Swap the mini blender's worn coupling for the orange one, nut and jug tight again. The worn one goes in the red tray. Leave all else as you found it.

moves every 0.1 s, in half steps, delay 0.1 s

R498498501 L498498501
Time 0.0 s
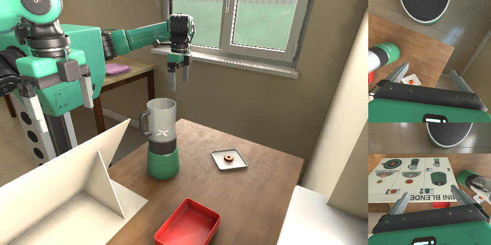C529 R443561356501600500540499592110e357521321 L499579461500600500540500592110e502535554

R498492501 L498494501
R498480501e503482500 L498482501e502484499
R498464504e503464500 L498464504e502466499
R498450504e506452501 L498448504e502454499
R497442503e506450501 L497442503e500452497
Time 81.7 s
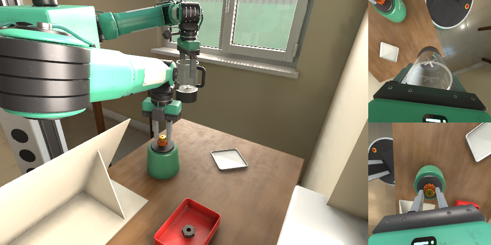C529 R487605404500600501599501487031e458524319 L507570469500600500462500593087e486520561

R498498501500384500500e503498503
R498498501500384500500
R498498501500384500500
R496500501502386499500e501500504
R498498501502386499500
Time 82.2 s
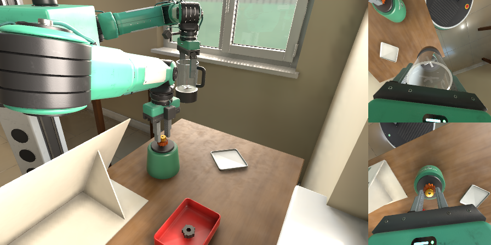C529 R487604404500600501561500579031e459524319 L507570469500600500462500593087e486520561

R498498501500388500500
R498498501500406500500
R498498501500430500500e504496505
R498498501500464500500
R498498501500494500484
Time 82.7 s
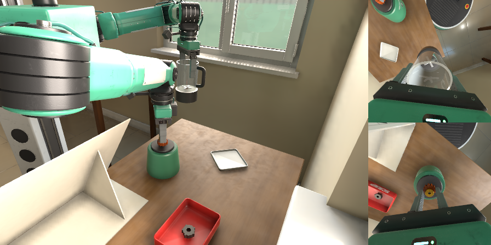C529 R487605404500600501479499598031e458523319 L507570469500600500462500593087e486520561

R496498501500528500500
R498498501500554500500
R498500501500582500500
R498502501498602501500e503500501
R498502501498614501492
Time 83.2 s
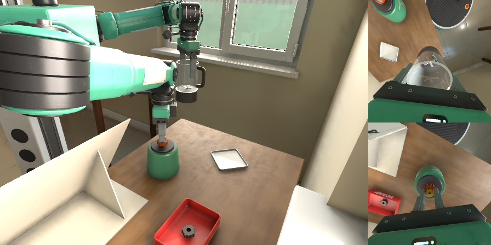C529 R487605404500600502508498600022e458524319 L507570469500600500462500593087e486520561

R498504501498616501500
R498504501500616500500e503504503
R498504501500616500500
R498504501500614500500
R498504501498616501500e503506501
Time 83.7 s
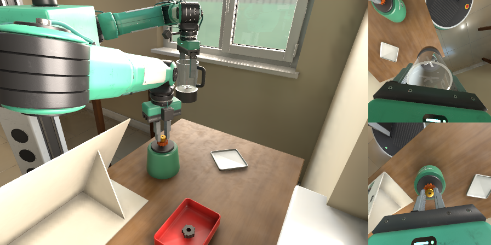C529 R487605404499600501590500544021e458524319 L507570469500600500462500593087e486520561

R499504503498616501500
R499504503498616501500
R499504503499614498500e502502499
R499504503499614498500
R499504503500616500500
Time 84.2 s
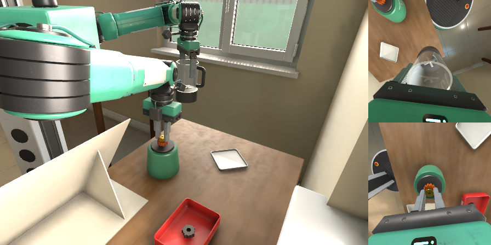C529 R487605404499600501584501445021e458524319 L507570469500600500462500593087e486521561

R498504501500618500500e503504501
R498504501500616500500
R498504501500616500500
R499504503498616501500e505504502
R499504503498616501500
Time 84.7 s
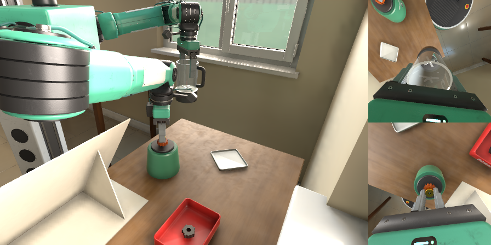C529 R487605404500600501495501400021e458525318 L507570469500600500462500593087e486520561

R498504501500614500500
R498504501500614500500e500504500
R498502501500616500500
R498500501498614501500
R498500501498596501500
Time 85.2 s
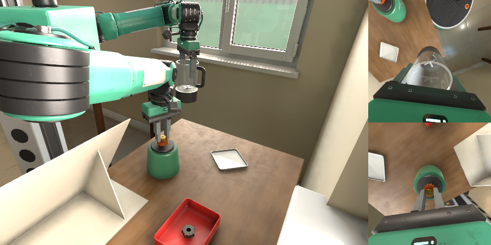C529 R487605404500600501412501453021e458525318 L507570469500600500462500593087e486521561

R498498501500570500500e504498505
R498498501500540500500
hold
hold
hold
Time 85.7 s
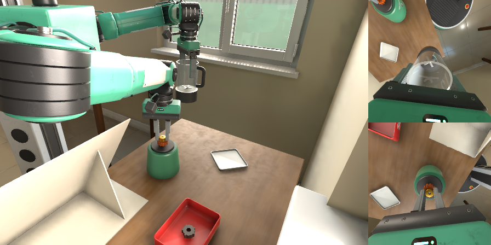C529 R487605404500600501400500505021e458526318 L507570469500600500462500593087e486520561

R498498501500472500510
R498498501500444500500
R498498501500414500500
R498498501500396500500e504496505
R498496501500386500500
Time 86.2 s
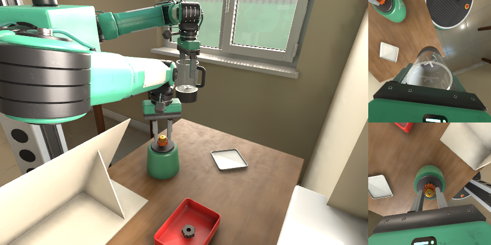C529 R487605404500600501405500470031e458526318 L507570469500600500462500593087e486520561

R497496503502386499500
R496498501502386499500e501500504
R498500501500386500500
R498498501500384500500
R498498501500382500500e503498503
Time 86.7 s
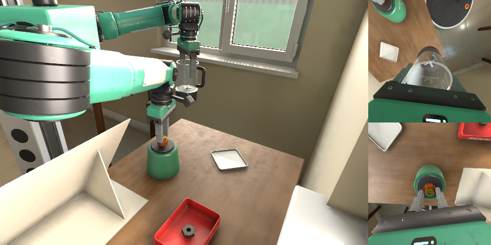C529 R487605404500600501476501403031e458525319 L507570469500600500462500593087e486520561

R498498501502384499500
R498498501502386499500
R498498501500384500500e503498503
R498498501500384500500
R498498501500386500500
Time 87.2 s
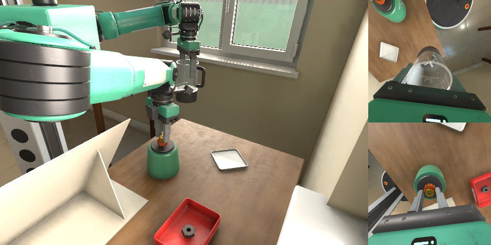C529 R487605404499600501572501431031e459525319 L507570469500600500462500593087e486520561

R496500501502384499500e501498504
R498498501502384499500
R498498501500386500500
R498498501500384500500e503500503
R498498501500384500500
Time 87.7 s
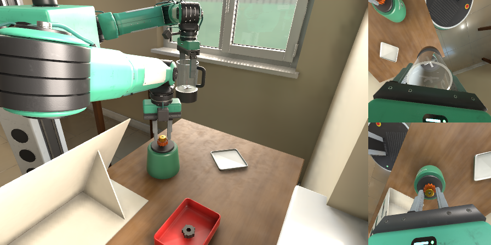C529 R487605404500600501596500526031e459524319 L507570469500600500462500593087e486520561

R498498501502384499500
R498498501502384499500e501498502
R498498501500386500500
R498498501500388500500
R498500501500402500500e504500505
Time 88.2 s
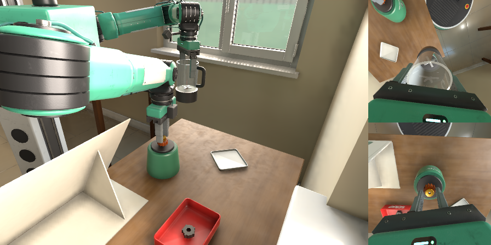C529 R487604404500600501527499596031e458524319 L507570469500600500462500593087e486520561

R498498501500428500500
R498498501500462500500
R497498503500494500483
R498498501500528500500
R498498501499554498500
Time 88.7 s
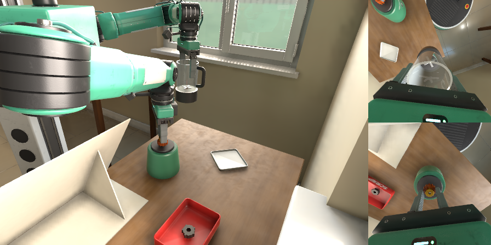C529 R487605404499600501475499597030e459524319 L507570469500600500462500593087e486520561

R498500501499582498500e503500503
R498500501500602500500
R498502501500614500492
R498504501500616500500e504504505
R498504501500616500500
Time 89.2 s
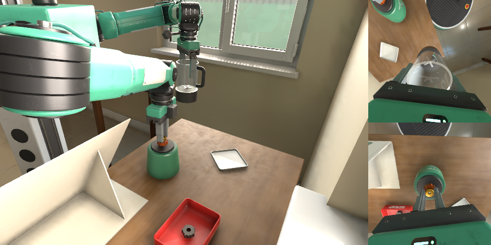C529 R487605404500600501547499588022e459524319 L507570469500600500462500593087e486520561

R498504501500616500500
R498504501500616500500e504506505
R498504501500618500500
R498504501500616500500
R498504501500614500500e504504505
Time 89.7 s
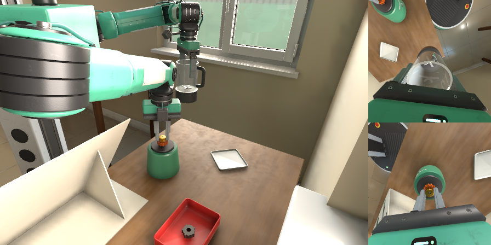C529 R487605404500600501600500504022e458524319 L507570469500600500462500593087e486520561

R498504501500616500500
R498504501500616500500
R498504501501616502500e501506502
R498504501501616502500
R498504501498616501500
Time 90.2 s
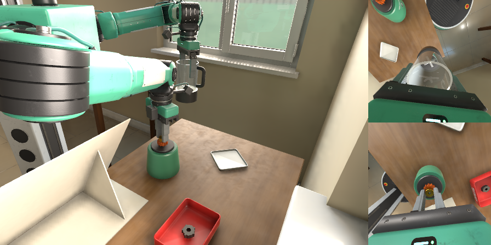C529 R487605404500600501555501416022e458525318 L507570469500600500462500593087e486520561

R498504501498616501500e506504504
R498504501500616500500
R498504501500616500500
R498504501498616501500e506506504
R498504501498614501500
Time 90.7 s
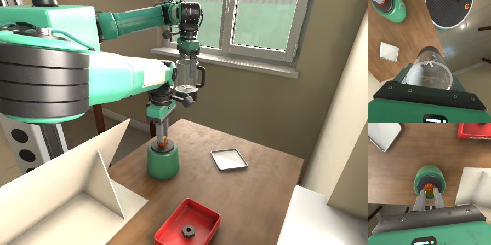C529 R487605404500600501455501411022e458526318 L507570469500600500462500593087e486521561

R498502501500616500500
R498500501500612500500e501502502
R498500501500594500500
R498498501500572500500
R498498501500540500500
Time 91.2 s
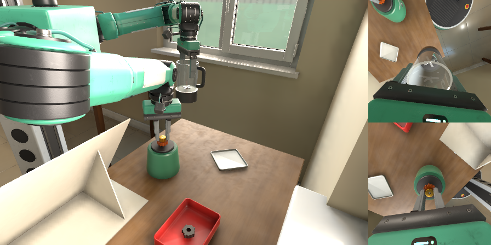C529 R487605404500600501401500487022e458526318 L507570469500600500462500593087e486521561

hold
R498498501500502500500
hold
hold
R498498501498496501500
R498498501496490499510
